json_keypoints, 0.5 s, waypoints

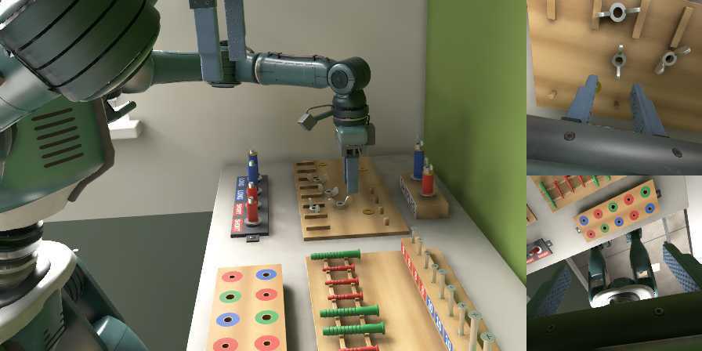R 349 -50 1229, 0 0 -100, 0 -100 0, 110. L 470 361 913, 0 0 -100, -16 99 0, 39. Base. Camera 512 -681 1333, -19 92 -36, 98 18 -7
{"right": {"points": [349.0, -50.1, 1349.0, 349.1, 14.9, 1229.0, 349.0, -115.1, 1228.9]}, "left": {"points": [470.1, 361.0, 1033.1, 465.1, 390.4, 913.1, 474.6, 331.8, 913.0]}, "base": [0.0, 0.0, 0.000]}

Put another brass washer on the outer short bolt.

{"right": {"points": [349.1, -50.0, 1348.4, 349.1, 15.1, 1228.4, 349.0, -114.9, 1228.3]}, "left": {"points": [500.9, 341.7, 1014.8, 496.2, 370.5, 894.7, 506.7, 312.1, 894.9]}, "base": [-0.6, -0.2, 0.000]}
